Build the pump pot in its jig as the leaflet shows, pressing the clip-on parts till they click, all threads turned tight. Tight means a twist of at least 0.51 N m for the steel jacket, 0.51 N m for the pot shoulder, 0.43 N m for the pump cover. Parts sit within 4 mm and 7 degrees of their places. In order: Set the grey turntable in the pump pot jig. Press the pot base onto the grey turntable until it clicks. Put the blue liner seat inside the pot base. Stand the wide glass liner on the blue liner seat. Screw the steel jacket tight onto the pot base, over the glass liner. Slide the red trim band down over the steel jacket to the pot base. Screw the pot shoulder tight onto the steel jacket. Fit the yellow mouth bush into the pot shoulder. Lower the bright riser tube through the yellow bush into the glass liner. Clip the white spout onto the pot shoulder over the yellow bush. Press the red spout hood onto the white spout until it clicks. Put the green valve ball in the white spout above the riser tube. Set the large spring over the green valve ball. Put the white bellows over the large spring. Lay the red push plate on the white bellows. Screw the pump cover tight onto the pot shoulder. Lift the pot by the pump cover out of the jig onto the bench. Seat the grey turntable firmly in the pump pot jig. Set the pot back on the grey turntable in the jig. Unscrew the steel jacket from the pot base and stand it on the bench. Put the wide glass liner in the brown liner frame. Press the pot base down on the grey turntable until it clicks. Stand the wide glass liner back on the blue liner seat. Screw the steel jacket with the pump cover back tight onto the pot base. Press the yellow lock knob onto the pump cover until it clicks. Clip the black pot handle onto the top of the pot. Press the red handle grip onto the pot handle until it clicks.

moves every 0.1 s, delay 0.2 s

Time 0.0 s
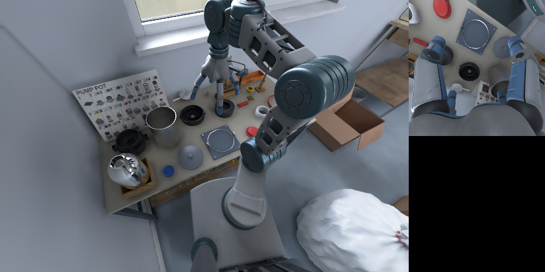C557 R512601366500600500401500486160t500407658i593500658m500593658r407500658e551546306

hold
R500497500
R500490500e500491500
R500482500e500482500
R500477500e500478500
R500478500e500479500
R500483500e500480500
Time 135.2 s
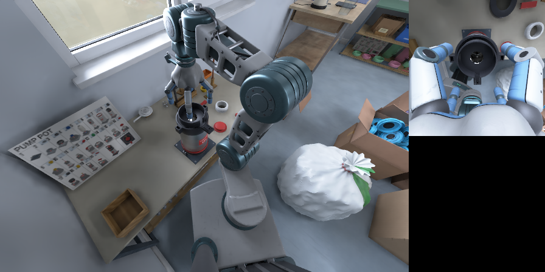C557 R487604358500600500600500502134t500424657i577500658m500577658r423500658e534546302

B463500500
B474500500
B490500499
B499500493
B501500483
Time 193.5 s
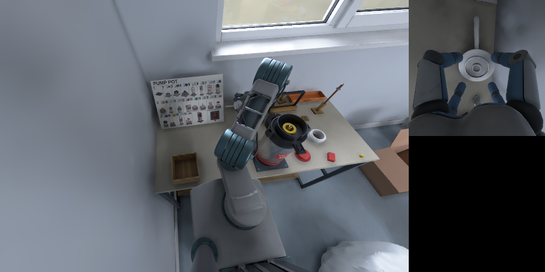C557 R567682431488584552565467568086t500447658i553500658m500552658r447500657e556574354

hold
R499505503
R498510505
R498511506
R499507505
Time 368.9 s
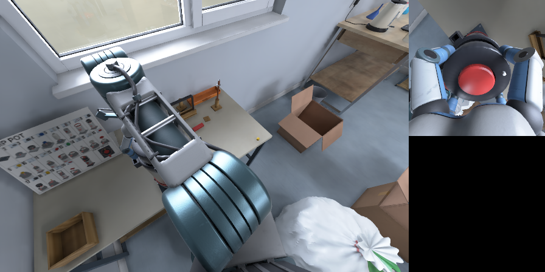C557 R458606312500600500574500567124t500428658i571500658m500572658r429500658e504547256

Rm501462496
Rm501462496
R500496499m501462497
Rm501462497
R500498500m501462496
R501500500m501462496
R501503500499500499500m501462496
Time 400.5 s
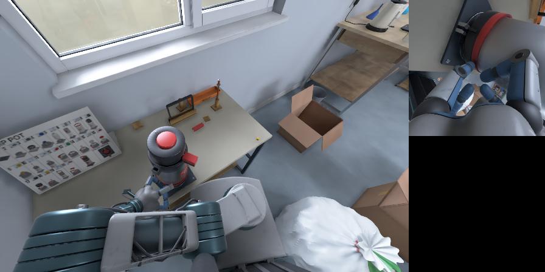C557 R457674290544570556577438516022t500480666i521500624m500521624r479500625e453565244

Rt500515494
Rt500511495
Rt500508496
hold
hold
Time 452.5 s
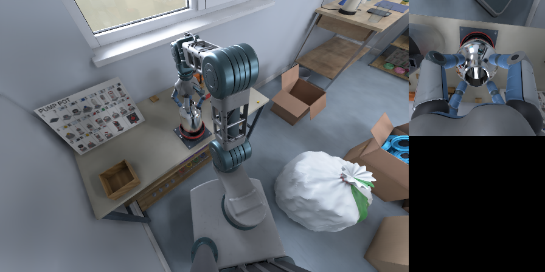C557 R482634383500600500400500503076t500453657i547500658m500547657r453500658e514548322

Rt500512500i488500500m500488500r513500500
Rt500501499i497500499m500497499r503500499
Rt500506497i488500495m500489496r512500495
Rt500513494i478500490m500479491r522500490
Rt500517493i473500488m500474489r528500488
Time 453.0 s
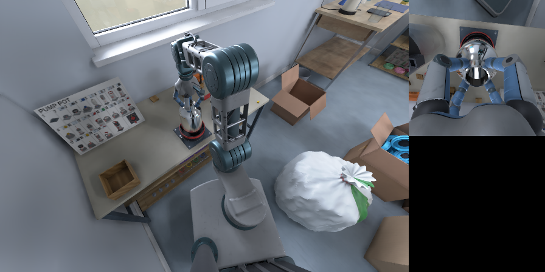C557 R482633383500600500400500503053t500464658i537500658m500536658r463500658e514548322

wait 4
R501499500
hold
hold
hold
R500485500
R498472498
R488467489
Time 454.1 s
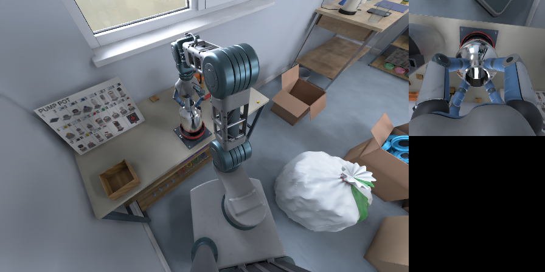C557 R482633383500600500400500503050t500465656i535500657m500534657r465500657e515548321

R477470479500499500500
R467477471500497500500
R463486467500496500500
R462492465499496500500
R461493465499495500500
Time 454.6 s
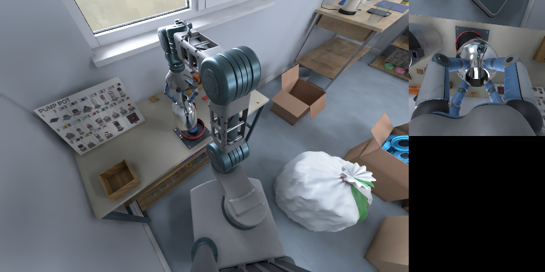C557 R471619374500600501400500500050t500465656i535500657m500534657r465500657e512547314

R461494465500495500500
R461495464500495500500
R461495464500495500500
R461496465500495500500
R461496465499494500500
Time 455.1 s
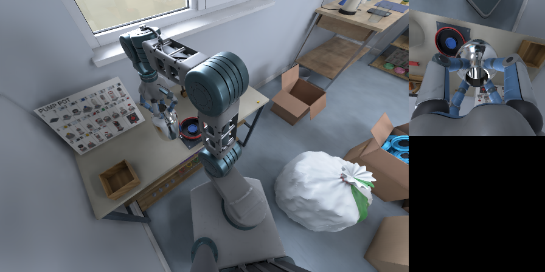C557 R450616355500600501400500491050t500465656i535500657m500534657r465500657e504547307

R461496465499494500500
R462497465500495501500
R462497464500495501500
R461497464500495500500
R461498465500495500500
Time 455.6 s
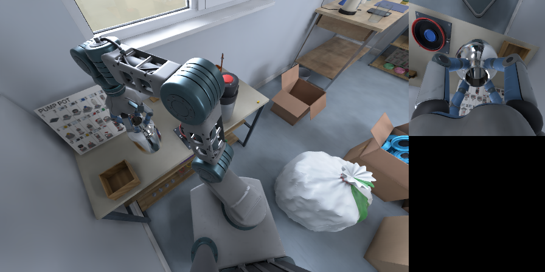C557 R429615336500600500402500482050t500465656i535500657m500534657r465500657e492548303

R461499465500495501500
R462499465500495501500
R461500465500495500500
R462502465500495500500
R466505469t500515495i474499489r527499488
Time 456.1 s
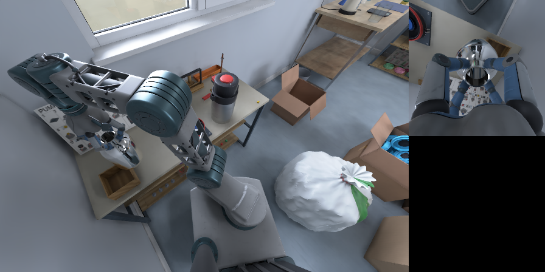C557 R408615317501600500404501473050t500465656i535500657m500534657r465500657e475552297

R472507474500498501500i474499489r527499488
R481511483i474499489r527499488
R490514491i474499489r527499488
R498509497i474499489r527499488
R500502500i474499489r527499488
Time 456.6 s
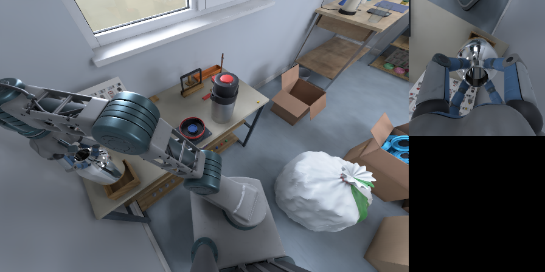C557 R393620304501600500405501468050t500465656i535500657m500534657r465500657e464557292

Ri474499489r527499488
Ri474499489r527499488
Ri474498489r527498488
R500500502i474498489r527498488
R498502503i474498489r527498488
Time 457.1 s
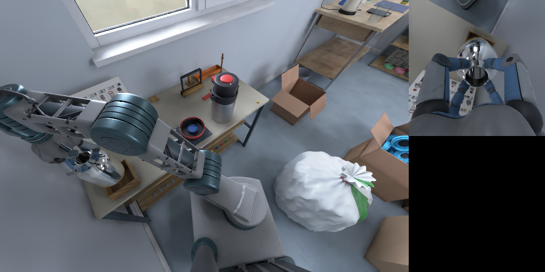C557 R392622303500600500405501468050t500465656i535500657m500534657r465500657e464557292

R498505503i474498489r527498488
R500508501i474498489r527498488
R501511500i474498489r527498488
R501513499i474498489r527498488
R500515499i474498489r527498488
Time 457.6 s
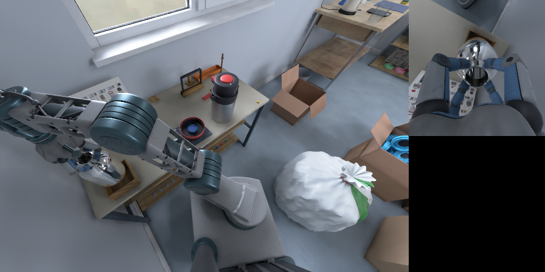C557 R392626304500600500405501468050t500465656i535500657m500534657r465500657e463558293

R500516500i474498489r527498488
R501517501i474498489r527498488
R501517501i474498489r527498488
R501515500i474498489r527498488
R501512499i474498489r527498488
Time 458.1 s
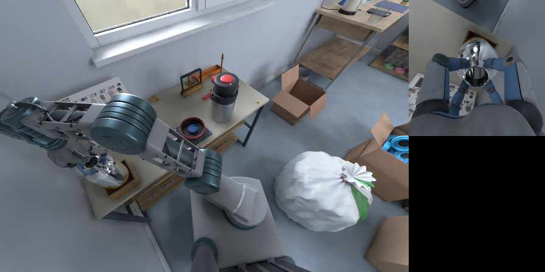C557 R392636304501600500405501468050t500465656i535500657m500534657r465500657e462559294

R500507499i474498489r527498488
R500504500i474498489r527498488
Ri474498489r527498488
Ri474498489r527498488
Ri474498489r527498488
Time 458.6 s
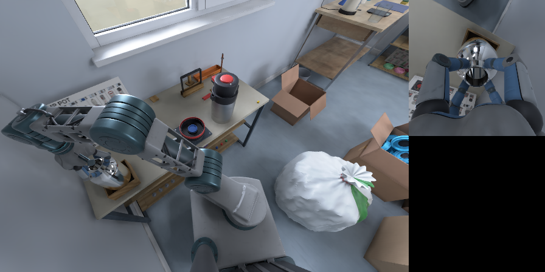C557 R392640304500600500405501468050t500465656i535500657m500534657r465500657e461559294

Ri474498489r527498488
R501499500i474498489r527498488
R501500500i474498489r527498488
R501502500i474497489r527498488
R500503500i474497489r527497488
R500503500i474497489r527497488
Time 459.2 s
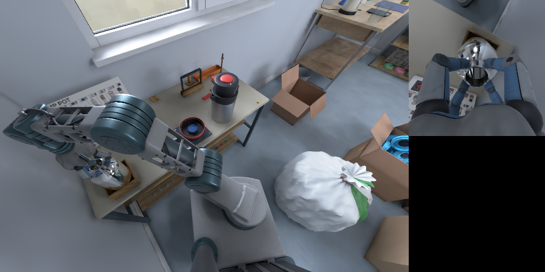C557 R392641304500600500405500468050t500465656i535500657m500534657r465500657e461559294

R500502500i474497489r527497488
R501502500i474497489r527497488
R500498500i474497489r527497488
R500498500i474497489r527497488
Ri474497489r527497488
Ri474497489r527497488
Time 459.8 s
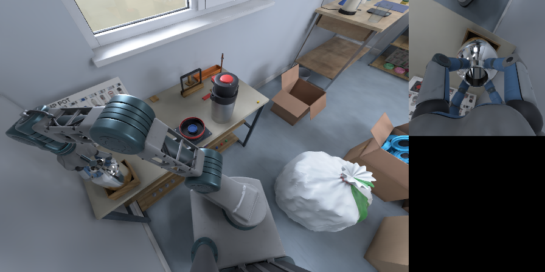C557 R391642304500600500405500468050t500465656i535500657m500534657r465500657e461560294

Ri474497489r527497488
Ri474497489r527497488
R501500500t500509497i484498494m500485494r517498493
Rt500502499i497500499m500497499r503500499
Rt500498500i502500500m500502500r498500500
Rt500496500i504500500m500504500r496500500
Rt500492500i508500500m500509500r492500500
Rt500486501i513500500m500514500r486500500
Rt500490501i510500500m500511500r489500500
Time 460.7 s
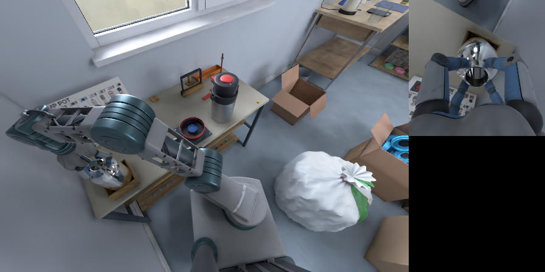C557 R392642304500600500405500468056t500462656i538500657m500537657r462500657e461560294

Rr494500500
hold
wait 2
R500499500
R500495500
R500485499
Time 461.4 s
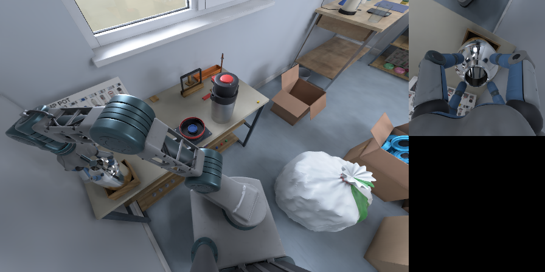C557 R392642304500600500405500468079t500451657i549500657m500549657r451500657e461560294

R500478499
R500478500
R500483501
hold
R501498500
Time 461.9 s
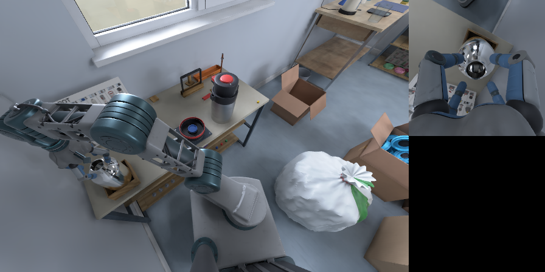C557 R391633304500600500405500468079t500451657i549500657m500549657r451500657e462558294

hold
hold
R500500500
hold
hold
R500500500
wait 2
R507495511t500490500i510500500m500510500r490500500
R514492523500501500500t500484500i516500500m500516500r484500500
R523497536500502500500
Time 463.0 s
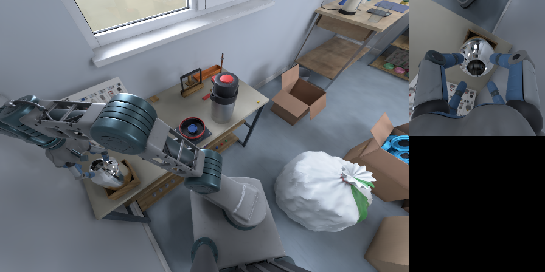C557 R392632304500600500405500468079t500451657i549500657m500549657r451500657e462558293

R528505543500504500500
R530511547500505500500t500497500i504500500m500504500r496500500
R531514548500506500500
R532515547500506500500
R533516546500506500500
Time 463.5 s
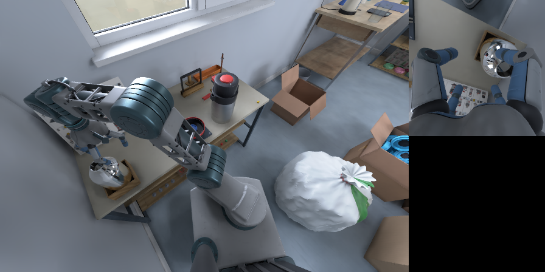C557 R405634326500600500403500474111t500435657i565500657m500565657r435500657e474555305

R535517545500507500500
R537517543500507500500
R540517540500507500500
R542516538500506500500
R544516535500506499500
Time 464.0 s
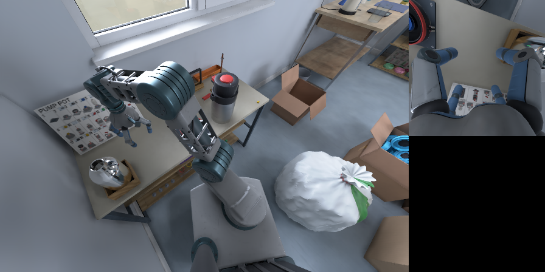C557 R424643350500600500401500486111t500435657i565500657m500565657r435500657e484553316

R546517532500507499500
R547517530501507500500
R549516528501506500500
R550516526500506500500
R551517524500507500500
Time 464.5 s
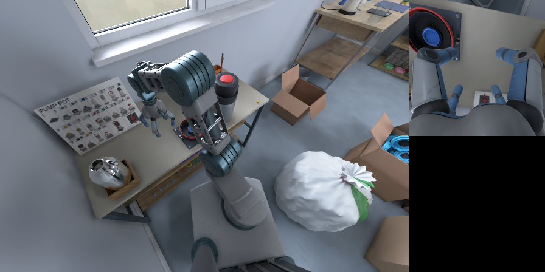C557 R448652367500600500400500498111t500435657i565500657m500565657r435500657e496553324

R550519523500506500500
R548520522500505500500
R540522519500504500500
R532523515
R519522508501501499500
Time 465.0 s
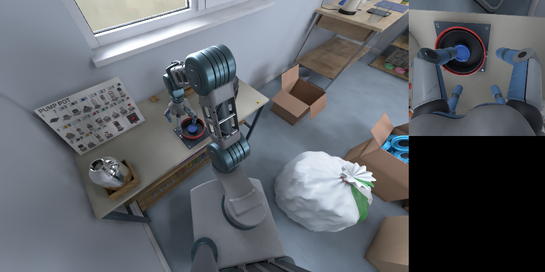C557 R475662380500600500400500509111t500435657i565500657m500565657r435500657e507553333

R509520504
R503512501
hold
hold
hold
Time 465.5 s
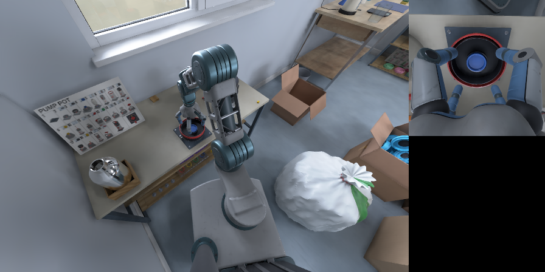C557 R482672383500600500401500510112t500435657i565500657m500565657r435500657e507556338

R499507500
R499513500
R499515500
R500512500
R500507499
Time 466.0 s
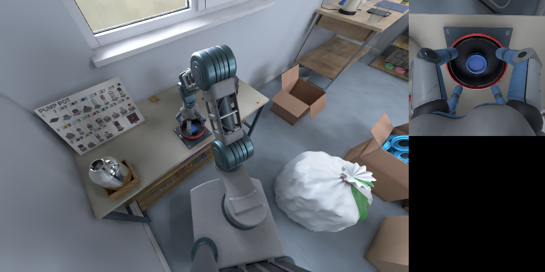C557 R482675383500600500401500510112t500435657i565500657m500565657r435500657e506558340

hold
R500500500
hold
hold
hold
R500501500
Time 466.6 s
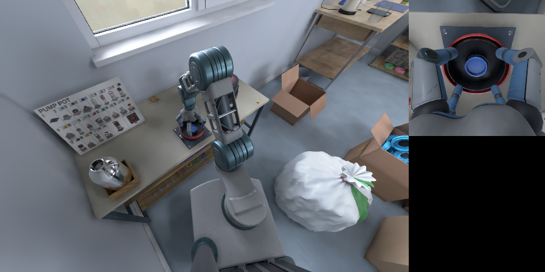C557 R482678383500600500401500510112t500435657i565500657m500565657r435500657e505559341

R500503500
R500504500499500500500
R500503500
R501503500
R501504500
R500500500
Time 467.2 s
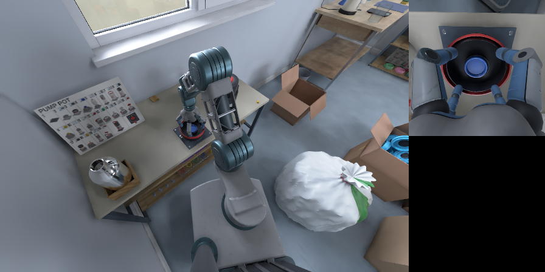C557 R482679383501600500401501510111t500435657i565500657m500565657r434500657e505559342

hold
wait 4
R501502500
R501504500
R500506500
R500507500
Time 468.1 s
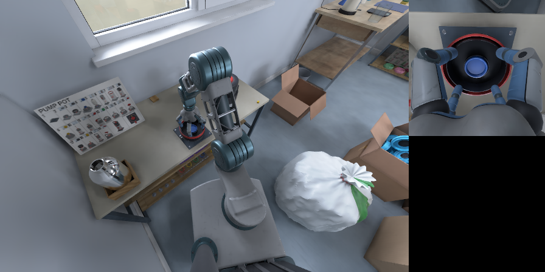C557 R482679383501600500401501510112t500435657i566500657m500565657r434500657e505559343

R500509500500500501500m500500501
R500510500
Rt500500501i499500501
R501509500m500501501
hold
hold
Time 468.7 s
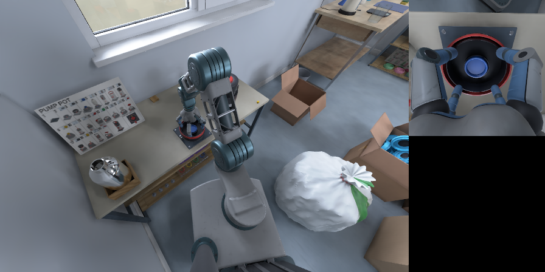C557 R482679384501600500401501510112t500435657i566500658m500565657r434500657e504560343

hold
R501505500m500501501
R501500500
R501494500i499500500
R500489500
R500482500
R500480500m500499499
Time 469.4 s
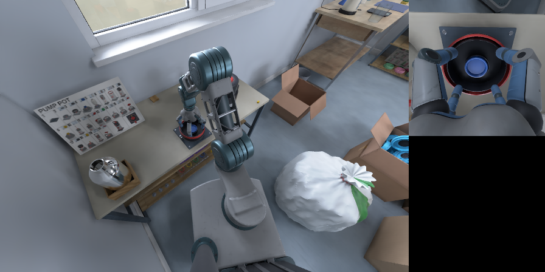C557 R482678383500600500401500510113t500434658i565500658m500566658r434500657e506558341

R500486500
hold
Ri501500500
hold
R499499498t500505499i495500499m500494500r506500500
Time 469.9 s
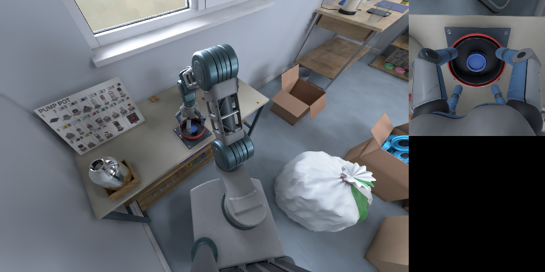C557 R482671383500600500401500510112t500434658i565500658m500565657r434500657e507556338

R491495492t500511499i489500499m500488500r512500500
R481490483t500511500i489500500m500488500r512500500
R471485474t500512500i488500500m500488500r512500500
R464481469t500502500i497500500m500497500r503500500
R461480467t500508498i487500498m500488498r512500498
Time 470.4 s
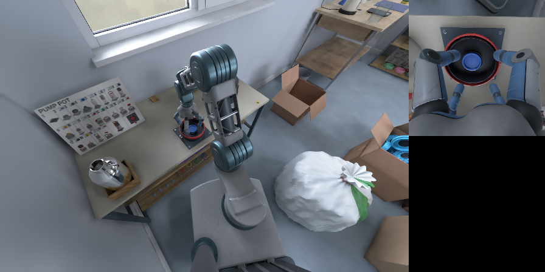C557 R476668378500600500401500510091t500445657i556500657m500555657r445500657e505554332

R461479465t500501500i499500500m500499500r501500500
R461479465t500508499i489500498m500489498r512500498
R461479465t500501501i500500501m500500501r500500501
R460480465t500506500i489500499m500490499r510500499
R460480465t500499501i502500501m500503501r497500501
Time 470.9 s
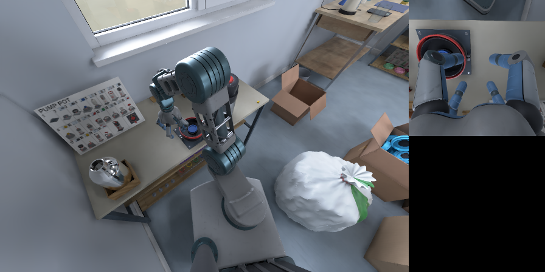C557 R455657360500600500401500510074t500453657i546500656m500545656r454500657e498550318

R460479465
R460480465
R461480465
R461480465
R460481465i501500500
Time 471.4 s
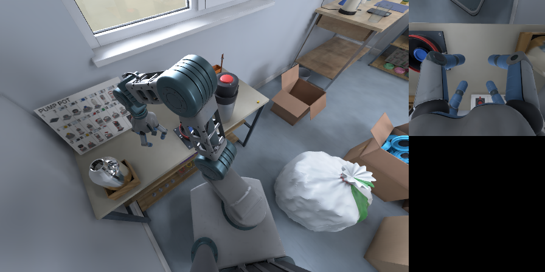C557 R434646341500600500401500510075t500453658i546500657m500546657r454500657e490549308

R460481465
R460481465
R460482465
R460483465
R461484466
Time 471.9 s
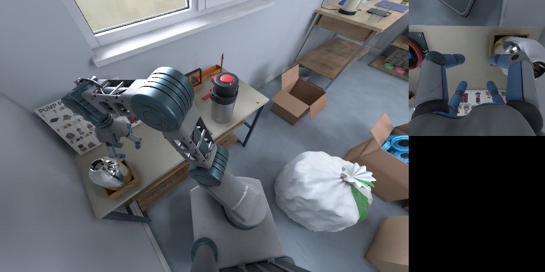C557 R412635322500600500401500510075t500453658i547500657m500547657r453500657e477552300

R466488470
R472493475
R480501484
R488507490
R495506496
